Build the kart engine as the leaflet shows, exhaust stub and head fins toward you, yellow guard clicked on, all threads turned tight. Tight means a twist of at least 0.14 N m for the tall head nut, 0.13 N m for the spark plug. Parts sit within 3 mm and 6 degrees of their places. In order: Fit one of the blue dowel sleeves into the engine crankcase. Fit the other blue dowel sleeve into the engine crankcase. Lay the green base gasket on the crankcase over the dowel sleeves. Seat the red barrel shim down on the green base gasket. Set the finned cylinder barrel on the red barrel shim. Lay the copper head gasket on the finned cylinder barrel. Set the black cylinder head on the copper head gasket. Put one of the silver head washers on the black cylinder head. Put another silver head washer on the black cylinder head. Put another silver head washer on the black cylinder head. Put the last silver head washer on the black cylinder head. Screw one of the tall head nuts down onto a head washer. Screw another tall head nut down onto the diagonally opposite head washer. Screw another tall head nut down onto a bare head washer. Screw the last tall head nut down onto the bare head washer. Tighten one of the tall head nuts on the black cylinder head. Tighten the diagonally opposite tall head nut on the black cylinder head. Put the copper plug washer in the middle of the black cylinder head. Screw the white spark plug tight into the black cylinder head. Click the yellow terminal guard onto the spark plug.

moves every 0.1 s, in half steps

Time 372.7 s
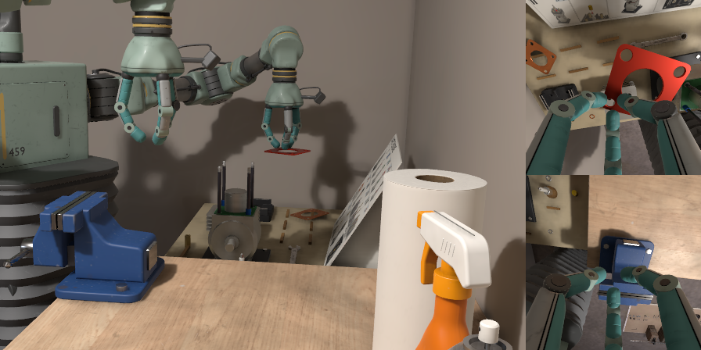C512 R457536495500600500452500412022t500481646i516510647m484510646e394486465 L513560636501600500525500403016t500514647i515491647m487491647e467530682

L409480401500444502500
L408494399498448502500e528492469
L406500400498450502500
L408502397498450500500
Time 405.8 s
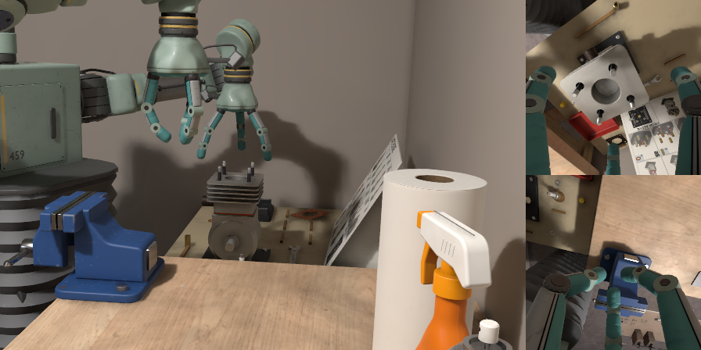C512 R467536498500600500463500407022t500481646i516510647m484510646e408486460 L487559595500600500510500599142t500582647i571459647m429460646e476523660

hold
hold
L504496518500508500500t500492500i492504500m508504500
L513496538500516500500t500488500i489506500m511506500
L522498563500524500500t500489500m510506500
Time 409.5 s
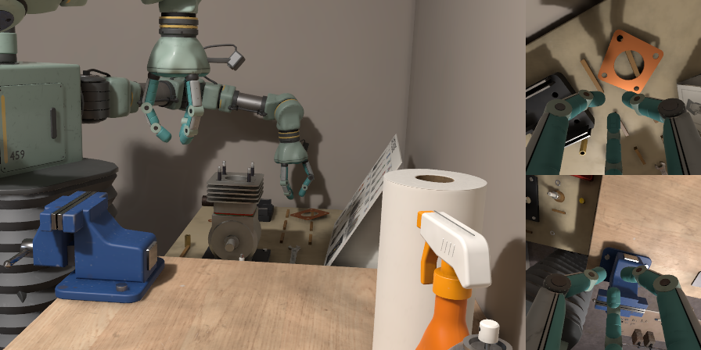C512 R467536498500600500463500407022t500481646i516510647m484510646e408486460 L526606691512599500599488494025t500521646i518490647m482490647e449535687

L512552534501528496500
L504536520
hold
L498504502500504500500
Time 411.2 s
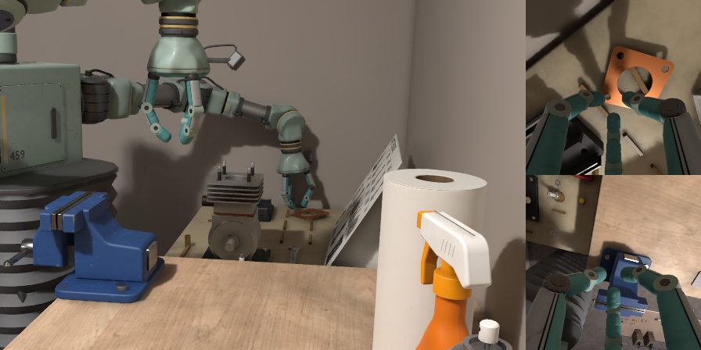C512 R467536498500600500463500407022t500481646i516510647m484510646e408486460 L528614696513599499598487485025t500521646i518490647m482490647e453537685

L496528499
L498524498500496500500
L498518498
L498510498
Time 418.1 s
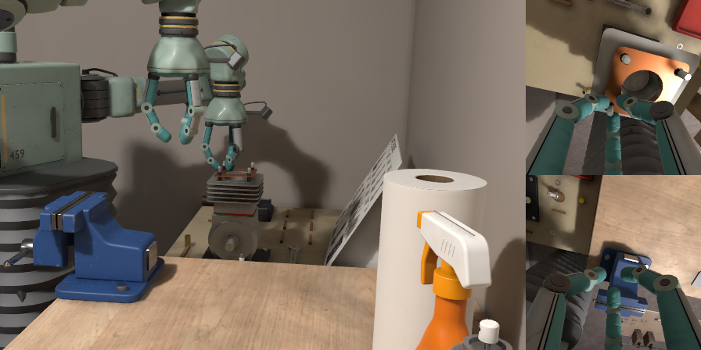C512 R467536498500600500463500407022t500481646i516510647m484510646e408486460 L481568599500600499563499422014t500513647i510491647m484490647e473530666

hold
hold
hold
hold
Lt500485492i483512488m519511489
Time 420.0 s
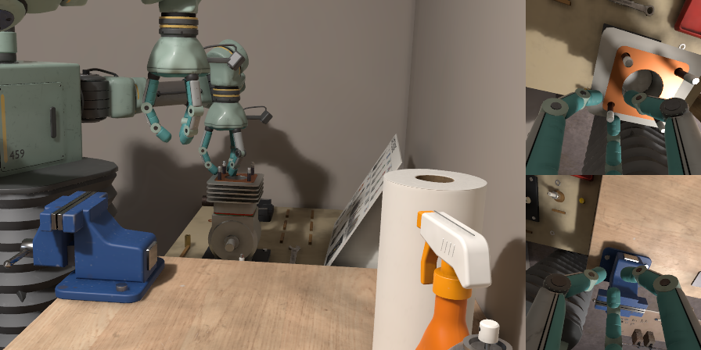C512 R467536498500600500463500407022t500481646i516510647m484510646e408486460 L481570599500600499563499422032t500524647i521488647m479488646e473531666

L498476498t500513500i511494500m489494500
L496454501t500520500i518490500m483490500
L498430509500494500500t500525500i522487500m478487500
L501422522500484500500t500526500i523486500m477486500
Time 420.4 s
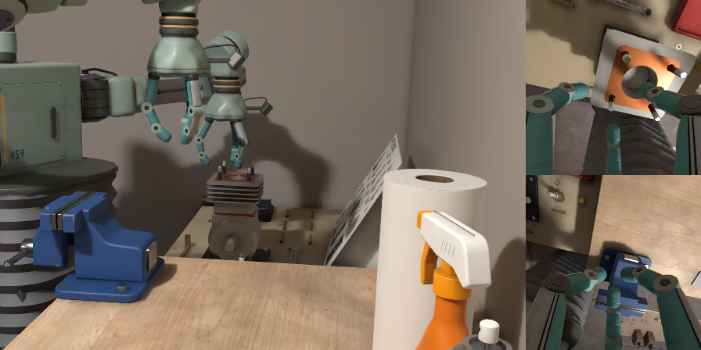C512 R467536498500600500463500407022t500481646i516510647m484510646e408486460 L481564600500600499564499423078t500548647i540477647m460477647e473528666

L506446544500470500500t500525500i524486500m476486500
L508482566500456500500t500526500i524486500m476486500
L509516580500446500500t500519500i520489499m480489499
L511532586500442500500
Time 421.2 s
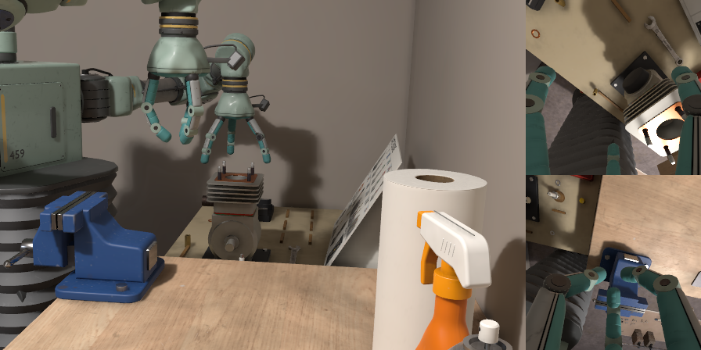C512 R467536498500600500463500407022t500481646i516510647m484510646e408486460 L485567623500600499594500467142t500582646i571459646m429459646e457530682

L513540585500442498500
L513540585500442498500
L513540585500442500500
L511540586500442500500e442506535
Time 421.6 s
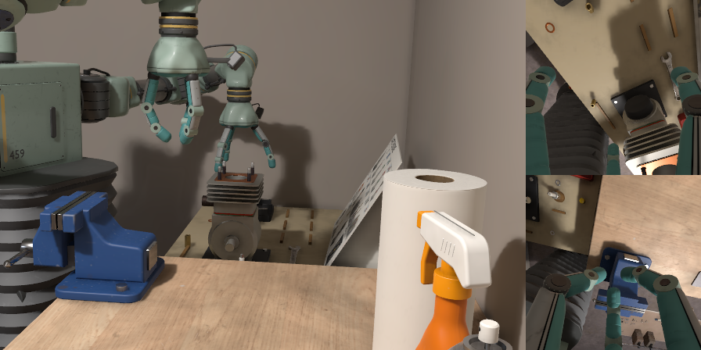C512 R467536498500600500463500407022t500481646i516510647m484510646e408486460 L488574636500600499600500498142t500582647i571459646m429459646e446531689

L510540584500444500500e445508529
L512540583500444500500
L512538583500442500500
L513538585502442500500
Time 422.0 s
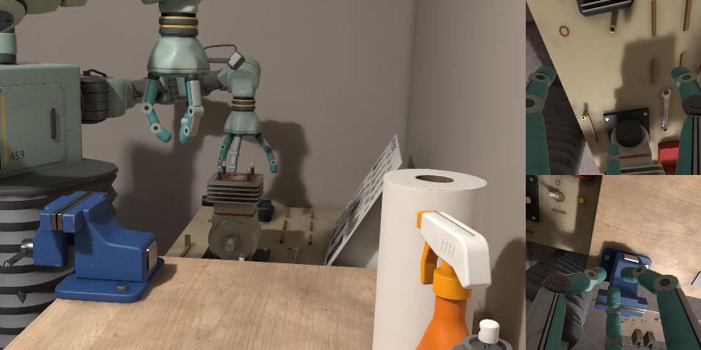C512 R467536498500600500463500407022t500481646i516510647m484510646e408486460 L490581649500600499596500528142t500582647i571459646m429459646e437532694

L513538585502442500500
L513540585502442500500
L513540585500442498500
L513540585500442498500e475510509
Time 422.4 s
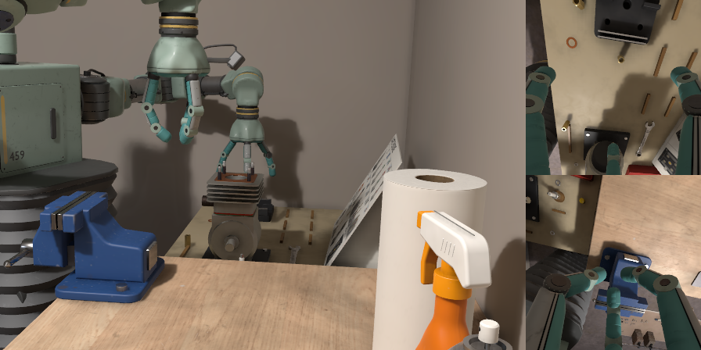C512 R467536498500600500463500407022t500481646i516510647m484510646e408486460 L492587663500600500582500557142t500582647i571459646m429459646e431532696

L510540584500442500500e479512509
L510538584502442500500e485512507
L512538583502444500500e491508506
L513538585502444500500e494508501
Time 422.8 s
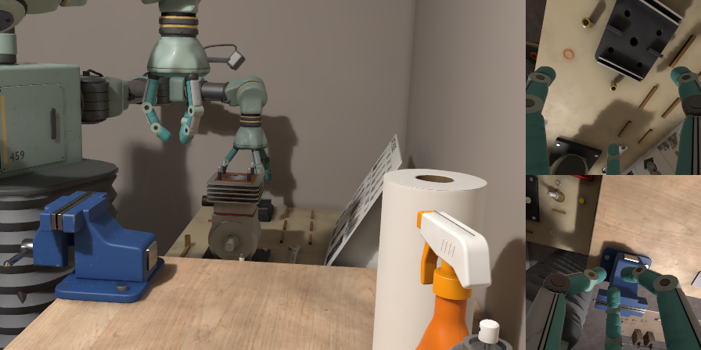C512 R467536498500600500463500407022t500481646i516510647m484510646e408486460 L494594676500600500561500579142t500582647i571459646m429459646e427534697

Re502502502 L513540585500442500500e498510500
L512542583500442500500e502510498
L511544577500442498500e508510498
L509548570502444498500e509512496
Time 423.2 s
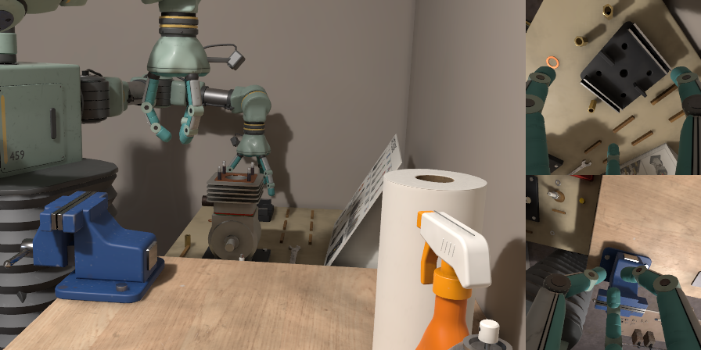C512 R467536498500600500463500407022t500481646i516510647m484510646e408486460 L497601689500600500534500594142t500582647i571459646m429459646e426535697

L508548554502450498500
L504542536502458500500
L502530518500472500500
hold
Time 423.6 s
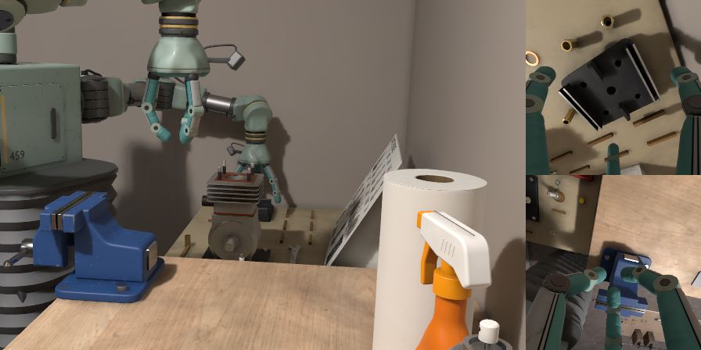C512 R467536498500600500463500407022t500481646i516510647m484510646e408486460 L498608695500600500512500599142t500582647i571459646m429459646e428537697

hold
hold
hold
L496508499
L494522499
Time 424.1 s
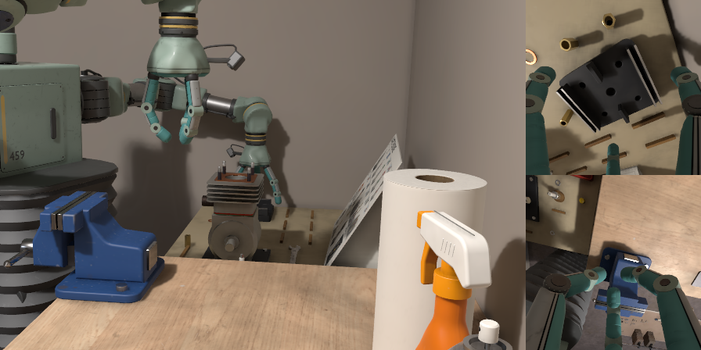C512 R467536498500600500463500407022t500481646i516510647m484510646e408486460 L498609695500600500511500599142t500582647i571459646m429459646e428537697

L493536497
L496544499
L498542498
L498536498
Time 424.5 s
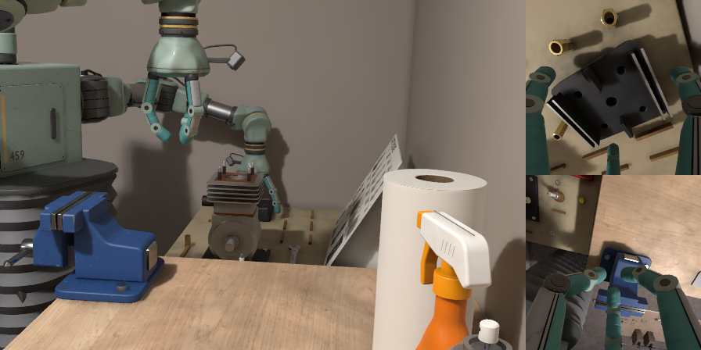C512 R467536498500600500463500407022t500481646i516510647m484510646e408486460 L497616695500600500511500599142t500582647i571459646m429459646e429538697

L498528498
L496520499
L496512501
hold
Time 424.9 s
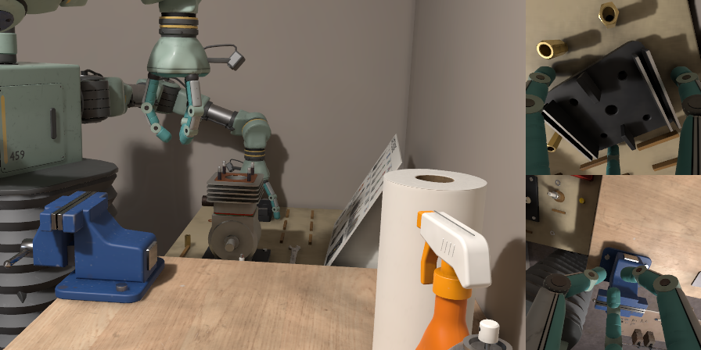C512 R467536498500600500463500407022t500481646i516510647m484510646e408486460 L497620695500600500511500599142t500582647i571459646m429459646e430538696

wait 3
Lt500495500i495503500m505503500
hold
Lt500495500i496502500m504503500
L498496498t500497500i496502500m504502500
Lt500497500i496502500m504502500
Lt500497500i496502500m504502500
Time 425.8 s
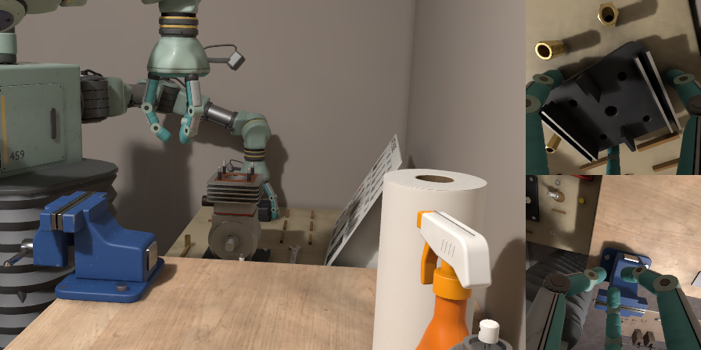C512 R467536498500600500463500407022t500481646i516510647m484510646e408486460 L497620695500600500511500599132t500575647i564463647m437463647e430538696

Lt500497500i496502500m504502500
Lt500497500i501500500m499500500
Lt500497500m499499500
Lt500497500
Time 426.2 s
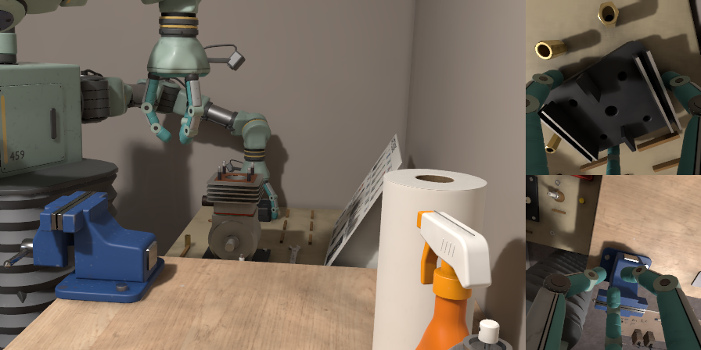C512 R467536498500600500463500407022t500481646i516510647m484510646e408486460 L497620695500600500511500599129t500569647i564464647m436463646e430538696

Lt500497500
hold
Lt500498500
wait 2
Lt500499500
Lt500497501i491505502m510506502
Lt500483502i473515503m527516503
Lt500470499i458524498m542524498
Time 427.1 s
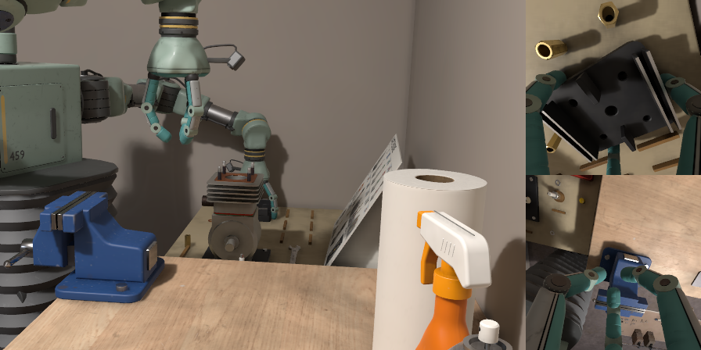C512 R467536498500600500463500407022t500481646i516510647m484510646e408486460 L497620695500600500511500599121t500565648i561466647m439466647e430538696

Lt500467498i455525496m545525496
Lm545523496
Li455523496m545521496
hold
Li454523496
hold
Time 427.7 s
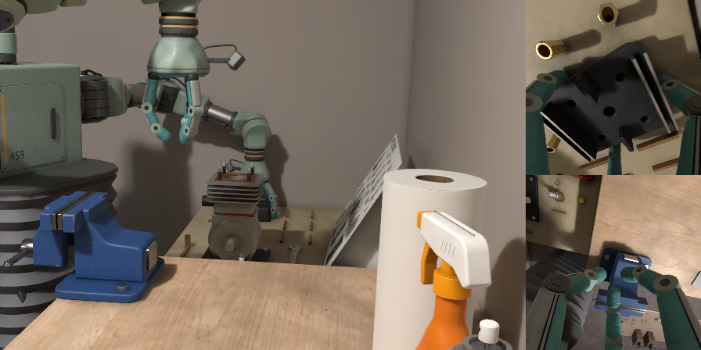C512 R467536498500600500463500407022t500481646i516510647m484510646e408486460 L497620695500600500511500599117t500562648i561468647m440468647e430538696

Lt500471498i454522496m546520496
L498494498
L498478498
L497454495
L495422479e489494505
L492396457e485494505
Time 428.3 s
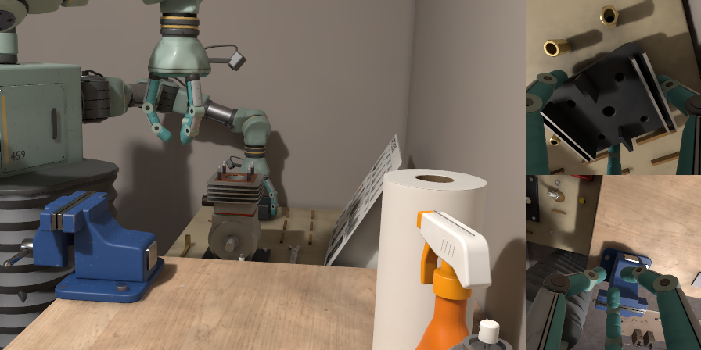C512 R467536498500600500464500407022t500481646i516510647m484510646e408486460 L497616695500600500511500599117t500561648i561467647m440467648e429537697

L490376428e489492505
L488370408i453521496m547520496
L487368396
L487372392
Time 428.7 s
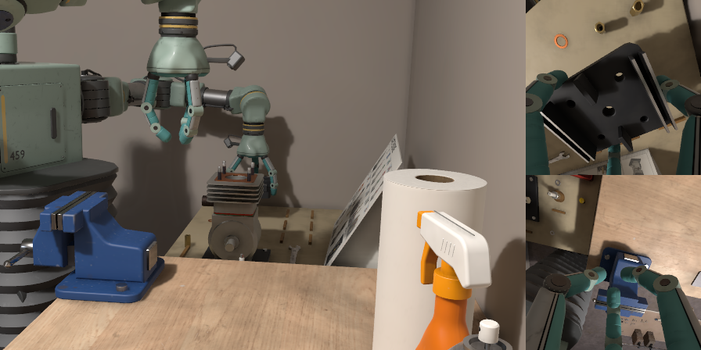C512 R467536498500600500463500407022t500481646i516510647m484510646e408486460 L496597682500600500511500599117t500561648i561467647m440467648e427536697

L486374390
L486376390i452521495m547519495
L485378387500500500500
L484382383
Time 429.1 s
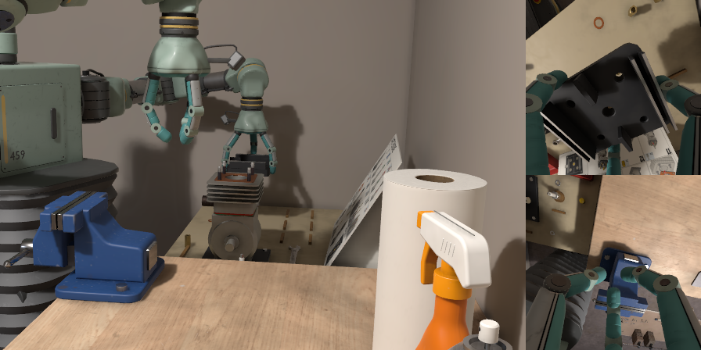C512 R467536498500600500463500407022t500481646i516510647m484510646e408486460 L494579666500600500511500599117t500561648i561467647m440467648e432533696

L485392374
L483402369
L481418359
L482430352
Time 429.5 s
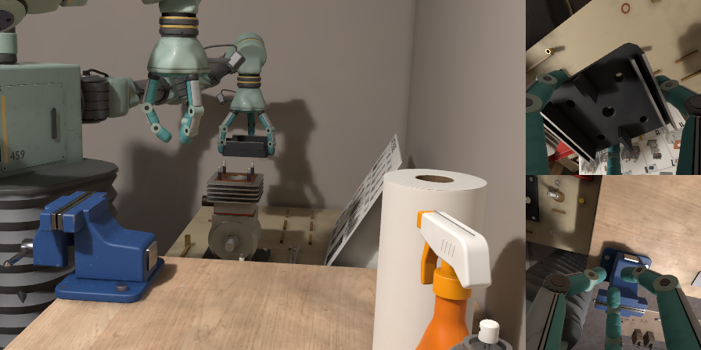C512 R467536498500600500463500407022t500481646i516510647m484510646e408486460 L493564646500600501511499599117t500561648i561467647m440467647e444531690

L481448347t500474498i451521495m548519495e608488425
L480462343e609482417
L479480341e603480412
L479490341e600480404
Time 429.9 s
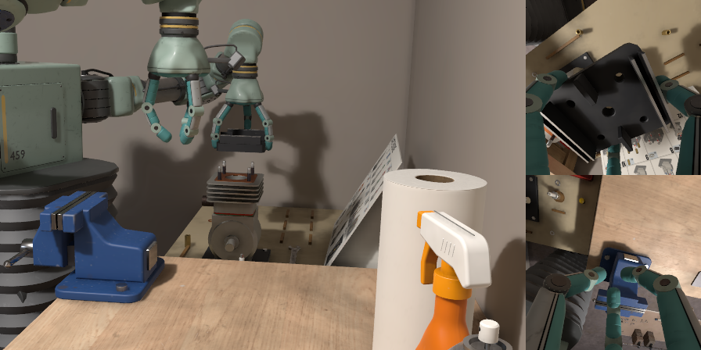C512 R467536498500600500463500407022t500481646i516510647m484510646e408486460 L490558622500600501511499599117t500561648i561467647m440467648e461529678

L481498349e594486397
L482502361e584490398
L483502385
L485500413i450521495m549519495
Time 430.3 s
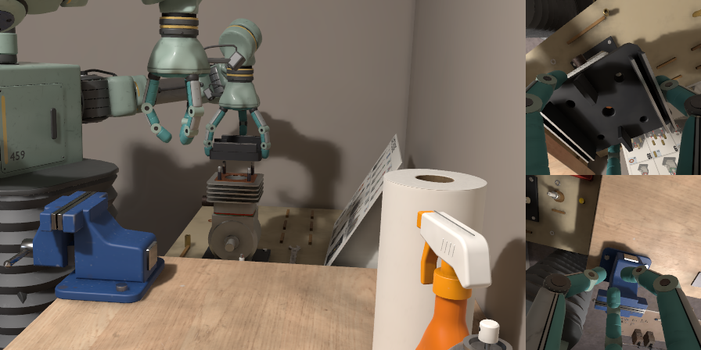C512 R467536498500600500463500407022t500481646i516510647m484510646e408486460 L488559599500600501511499599117t500561648i561467647m440467648e475526662

L490496447
L494494473
hold
hold
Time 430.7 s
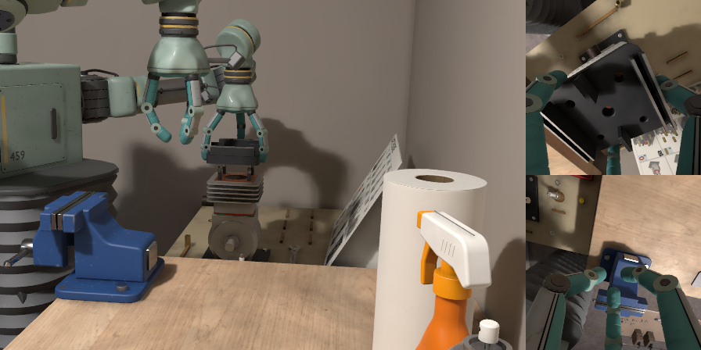C512 R467536498500600500463500407022t500481646i516510647m484510646e408486460 L487560593500600500511500599117t500561648i561467647m440466648e479527657

hold
Lt500475498i450520494
L496498499
L498508498500498498500
L498518498
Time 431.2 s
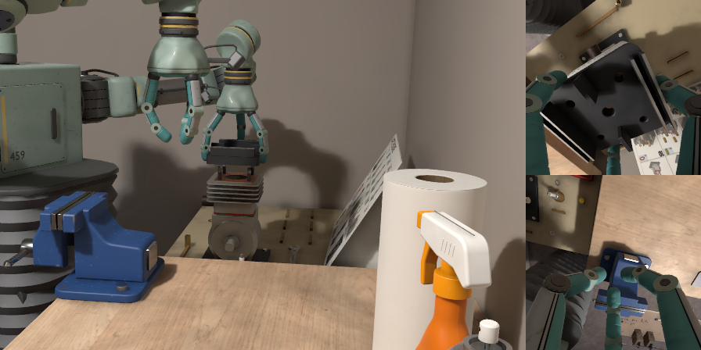C512 R467536498500600500463500407022t500481646i516510647m484510646e408486460 L487560592500600500511500599117t500561648i561467647m440466648e479527657

L498522500t500476498i450519495m550518494
L496526499
L496528499
L496530499
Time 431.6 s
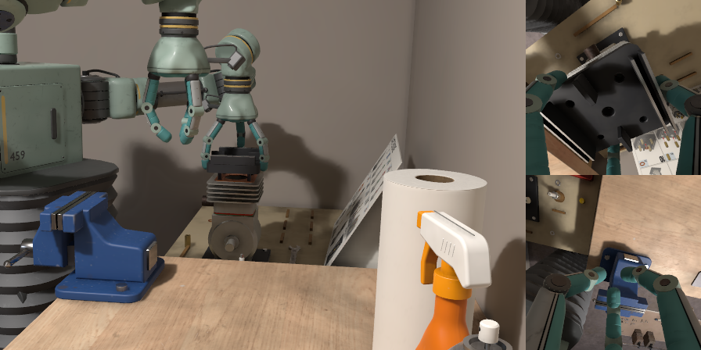C512 R467536498500600500463500407022t500481646i516510647m484510646e408486460 L488565593501600500510500599117t500561648i561467647m440466647e479530657

L498524498
L496518499
hold
Li450518495
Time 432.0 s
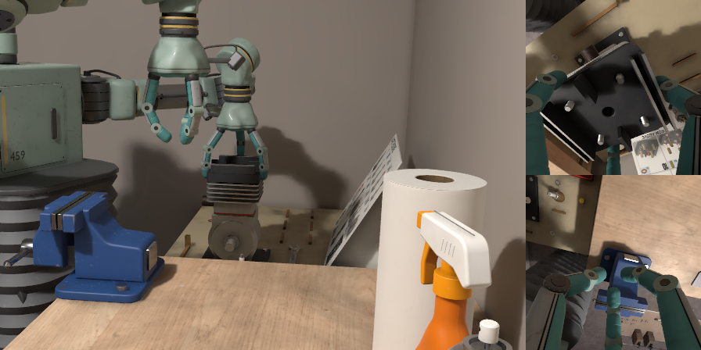C512 R467536498500600500463500407022t500481646i516510647m484510646e408486460 L488569593501600500510500599117t500561648i561467647m440466647e478533658

hold
Lt500477499m550517495
hold
L496498499t500483500i463517500m536517499
Lt500494500i487505502m513505502
Lt500501500i501499500m499500500
Lt500501500i502498500m499498500
Lt500502500i502498500m498498500
Lt500503500i503498500m498498500
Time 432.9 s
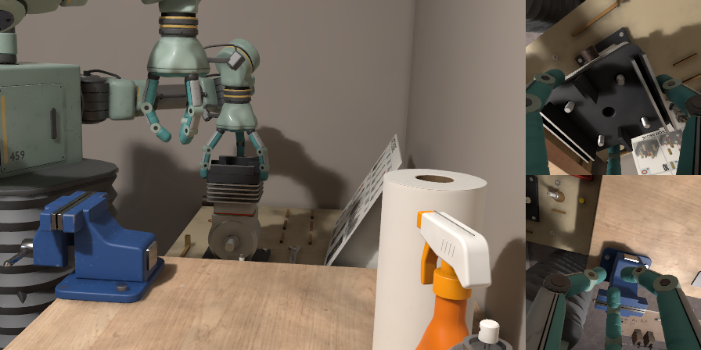C512 R467536498500600500463500407022t500481646i516510647m484510646e408486460 L487570593501600500510500599123t500563648i564465647m437465647e478533658

Lt500518499i506495500m492494500
Li506495500
hold
hold
